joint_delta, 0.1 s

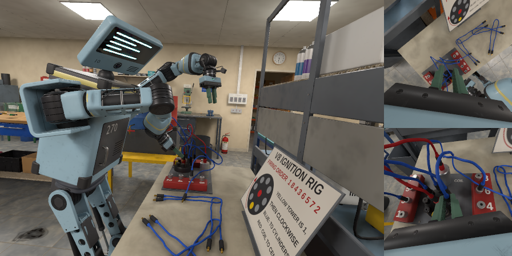R joints 114 -13 -118 108 44 -77 121, 394 134 138, 71 19 -68, 26 -96 0, 13. L joints 147 22 -119 73 -47 78 172, 543 122 443, 17 -21 -96, -76 -65 0, 21. Torso joints 493. Base. Camera 512 -855 455, -7 98 -16, 100 8 5

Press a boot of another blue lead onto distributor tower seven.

R489504499486509517485487 B500500500
